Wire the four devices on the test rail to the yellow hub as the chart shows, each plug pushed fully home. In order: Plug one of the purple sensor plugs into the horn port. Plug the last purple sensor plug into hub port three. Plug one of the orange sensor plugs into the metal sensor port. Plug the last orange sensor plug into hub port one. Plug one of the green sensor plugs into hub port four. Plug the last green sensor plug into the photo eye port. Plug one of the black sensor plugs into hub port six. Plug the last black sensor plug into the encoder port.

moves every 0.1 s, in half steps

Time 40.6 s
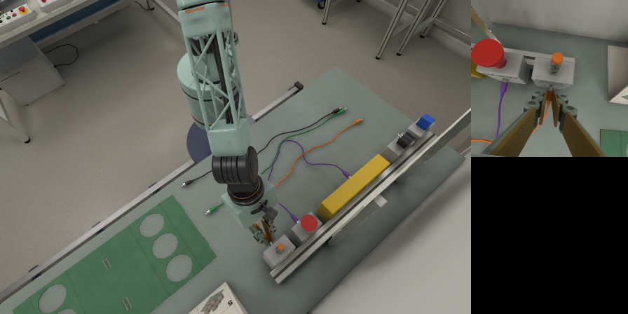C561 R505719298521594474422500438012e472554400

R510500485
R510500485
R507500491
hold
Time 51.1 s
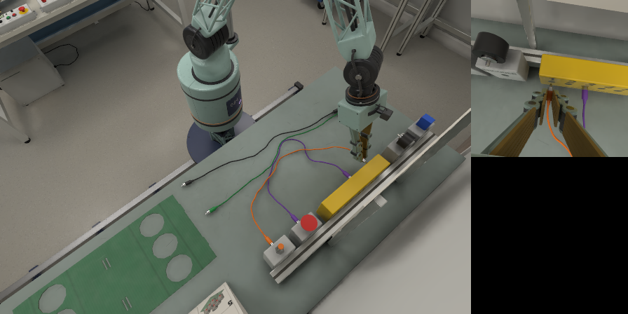C561 R590719366521594473421500438012e516547438

R505500493
R507500493
R507500491
R508498489
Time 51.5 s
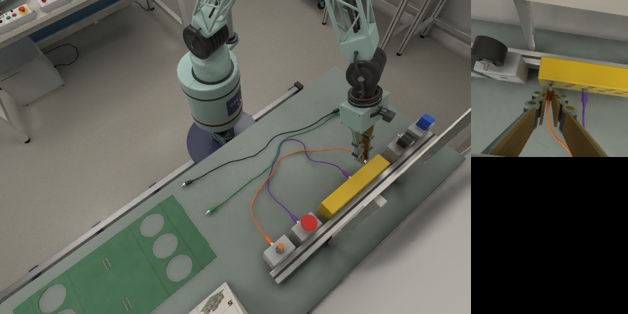C561 R591719365521594473421500438012e517548437

R510498487
R510498487
R510500487
hold
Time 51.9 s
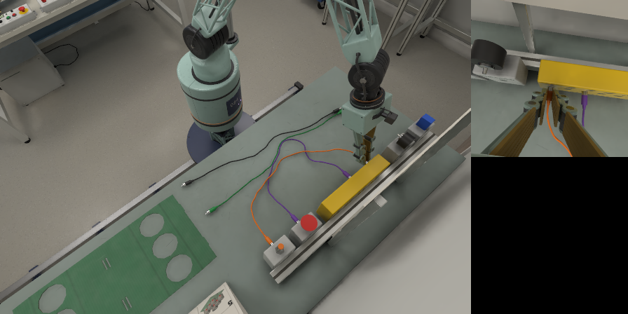C561 R592719364520594474421500438012e518548436

R507500493
R505498495
hold
R505498495498500498510
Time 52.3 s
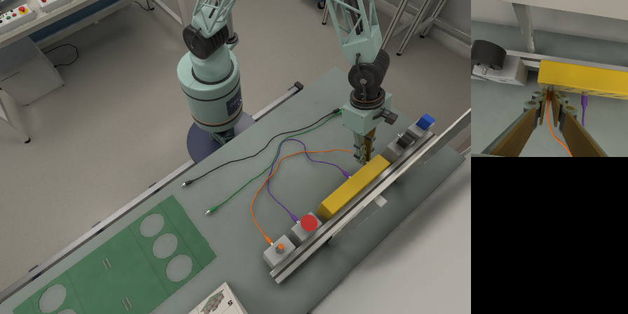C561 R592719364520594474421500438012e518548435

R503498496
R498500502
R495500505
hold
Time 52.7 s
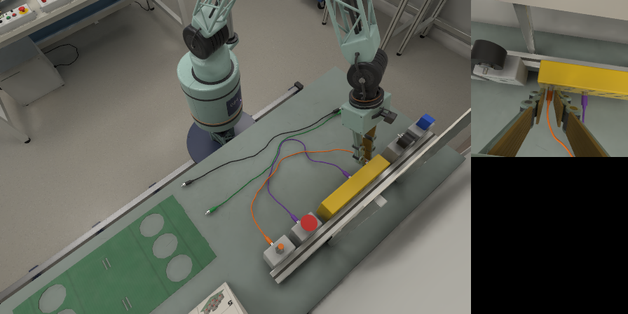C561 R592719364521594473421500438023e518548436

R498500502500500500490
hold
hold
hold
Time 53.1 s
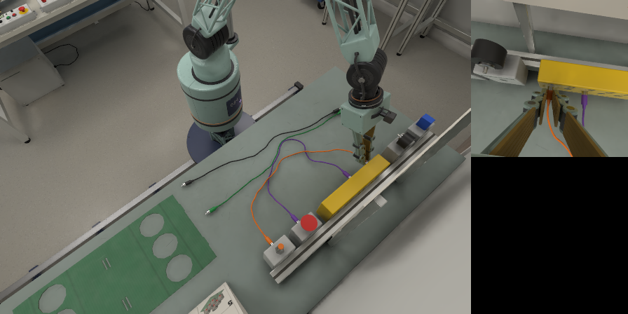C561 R591719364521594473421500438014e517548436

hold
hold
R500500500500500500513
hold
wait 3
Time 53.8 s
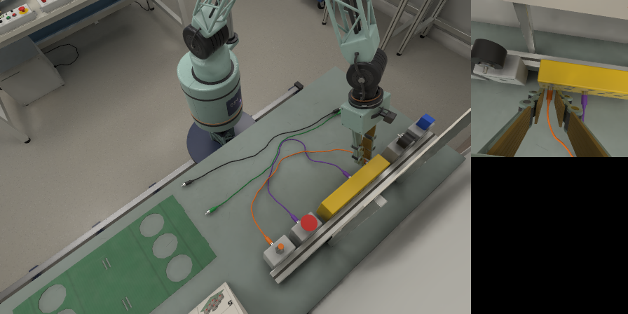C561 R592719364521594473421500438027e517548436

hold
R500496502
R495484505
R484468510
R464454511500502500500
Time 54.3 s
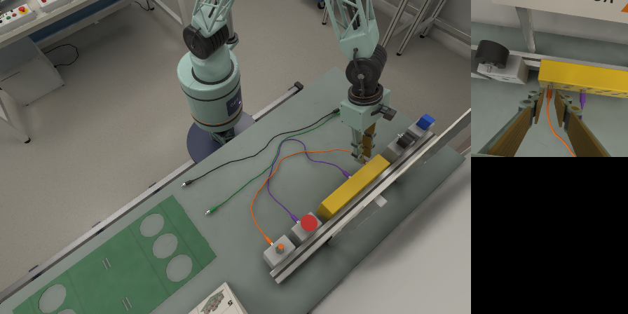C561 R590715365521594473421500438027e514546439

R443452504500508500500
R419466489500520500500
R402482476502532500500
R397492470502538502500
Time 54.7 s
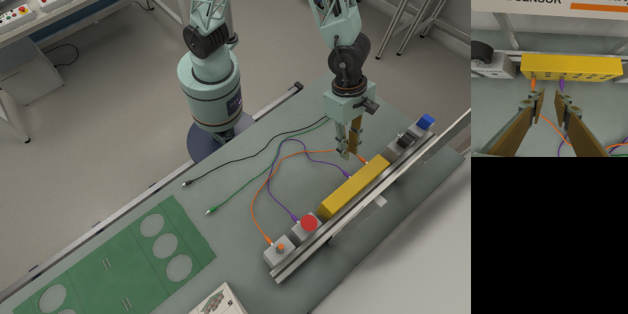C561 R574708364519594470414501450027e502540444

R395496467499538504500
R398500466499540504500
R398500464499540504500
R398502464499540504500
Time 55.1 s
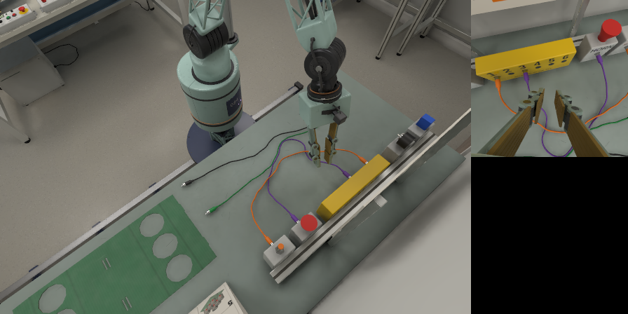C561 R551707357510594467403502476027e494537443

R396502463499540504500
R396502465499540504500
R398504464499540506500
R398504464499540506500
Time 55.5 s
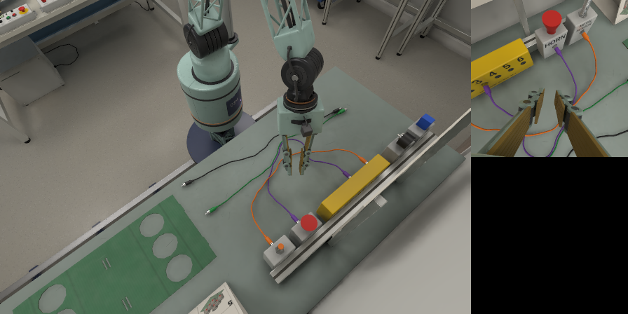C561 R529708349501594466400502505027e488537440

R398504464499540506500
R398506464499540504500
R398508464499542504500
R396508465499542506500
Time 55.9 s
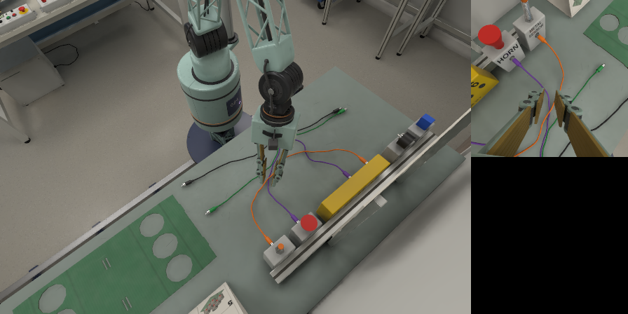C561 R507709342491594468406502534027e482537435

R398510466499540506500
R398514464499540506500
R400516464499540506500
R402518464499540506500
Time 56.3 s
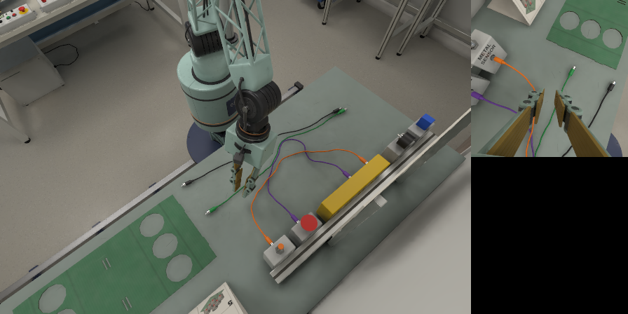C561 R485712335482595473420501560027e476540427

R407520469497540504500
R421520473497540504500
R438518479499536506500
R458516484499530506500
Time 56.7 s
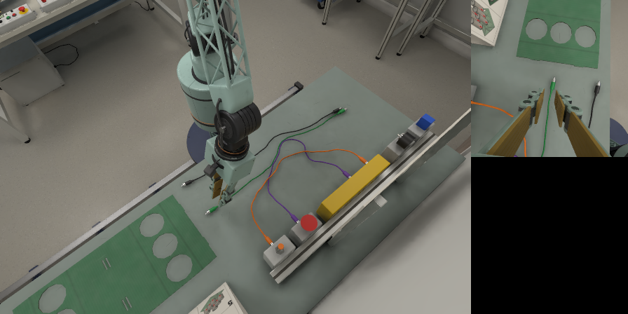C561 R467716329475595480440500580027e472543418

R475510489497524504500
R488504496
hold
hold
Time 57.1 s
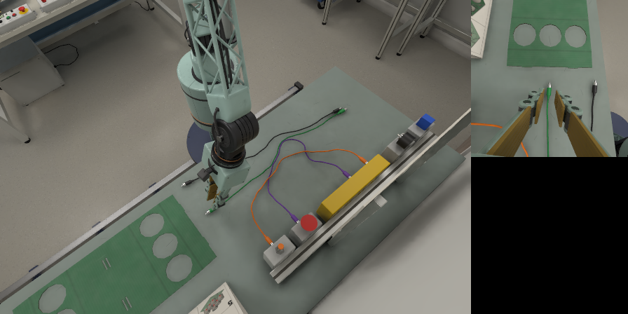C561 R464717328472594482448500586027e472545415

R500500500500500502500
hold
R498504498
R493516495
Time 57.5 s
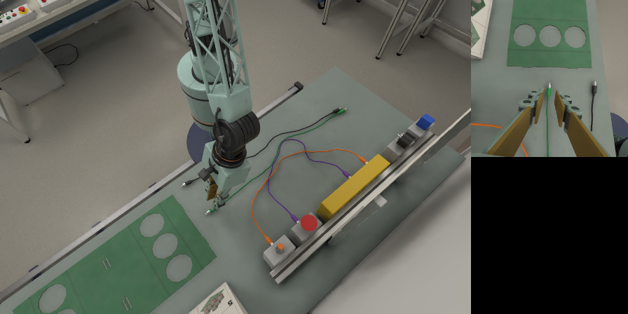C561 R464717328471594482448500586027e472545414

R489526490500498500500
R489534490
R491538493500498500500
R494540497
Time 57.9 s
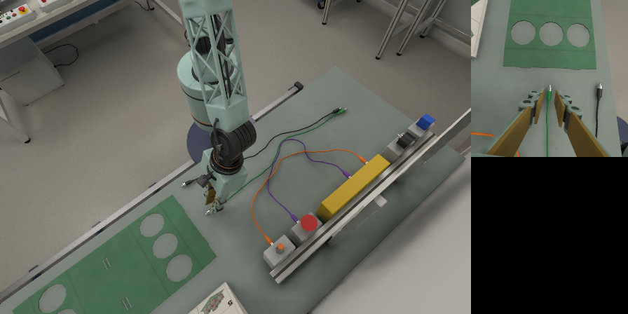C561 R461724326471594483448500585027e472549408

R498536500500496500500
R500528500
R500518500
hold
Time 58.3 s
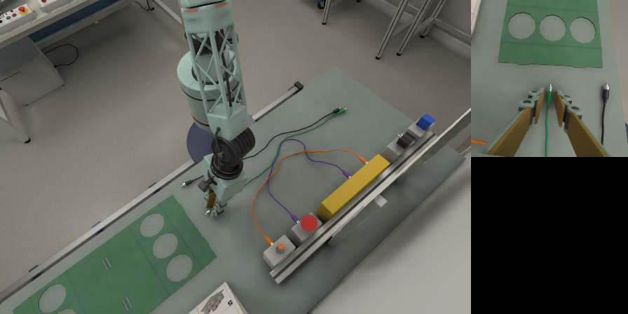C561 R461731326471594482446499584027e473552403

hold
R500502500500500500473
hold
hold
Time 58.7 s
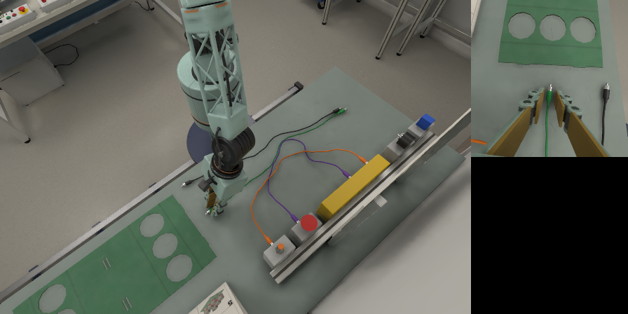C561 R461731326471594482446500584024e473552404

hold
hold
hold
hold
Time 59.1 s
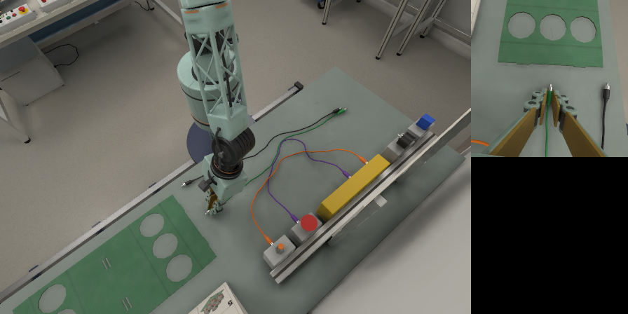C561 R461731326471594482446499584012e473552403

R500488500
R502474500500498500500
R510454503500492500500
R522438505500482500500
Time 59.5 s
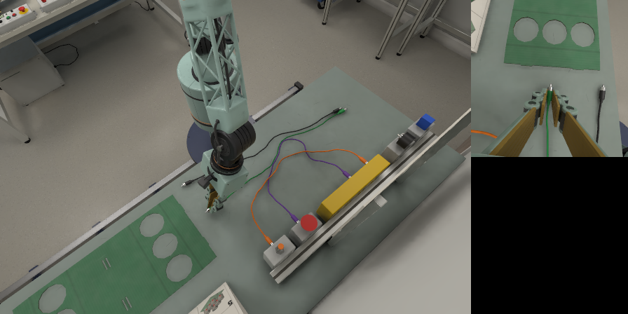C561 R463724326472594481442500582012e472549408

R542436514500474500500
R562448519500468500500
R574466520500466500500
R578478523502466500500
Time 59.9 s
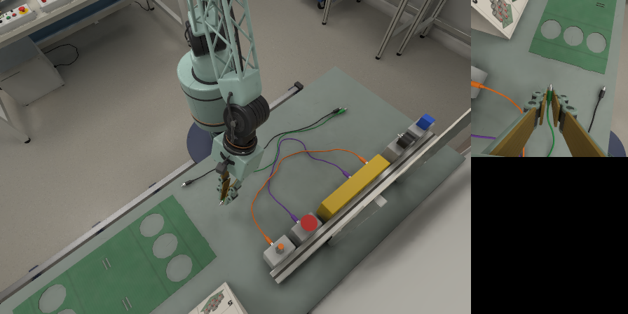C561 R476713330476593473424499565012e474542422

R581486525502464498500
R585492526503464496500
R585496526503464496500
R585500526503464496500
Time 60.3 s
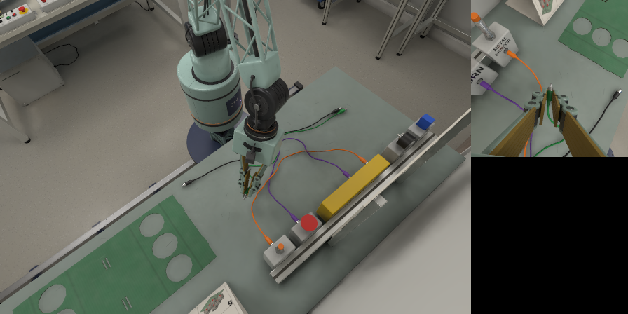C561 R495711335483593469410498543012e480539429

R583502526503464496500
R583502526503464496500
R585502526503464496500
R585502528503464496500
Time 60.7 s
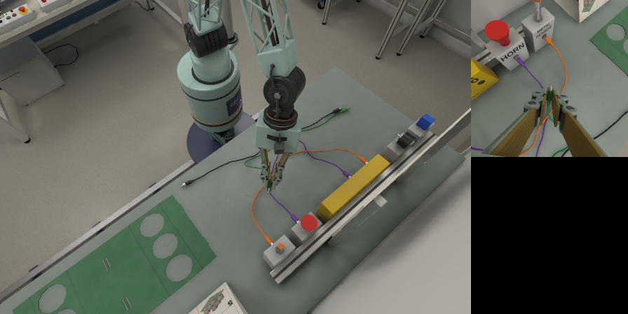C561 R513711341492594466402498517012e485539433

R585504526503464496500
R585504526503464494500
R585502526503462494500
R583502526503462496500
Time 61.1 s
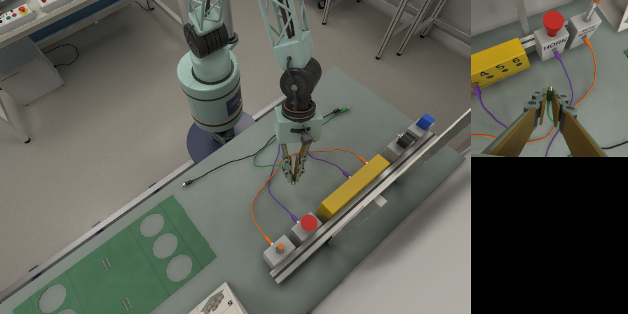C561 R532711346502594465401498490012e490539436

R586506524503464496500
R586508522503464496500
R586512518503464496500
R587516514503464496500
